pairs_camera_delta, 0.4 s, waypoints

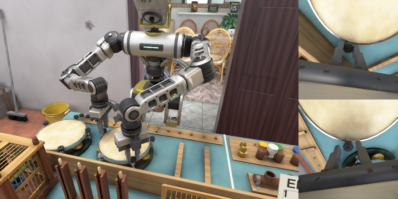R -203 129 830, 0 88 48, -24 47 -85, 36. L -60 215 683, 0 88 48, 89 -22 40, 22. Base. Camera 1398, 0 -88 -48

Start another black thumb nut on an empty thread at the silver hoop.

R: position x=-31 y=-36 z=+28 rotation rx=+0.1 ry=-29.2 rz=-16.1 | L: position x=+1 y=+1 z=+0 rotation rx=-0.2 ry=+46.9 rz=+25.9 grip=-22 | base forward=+0 left=+0 turn_left=+0.0
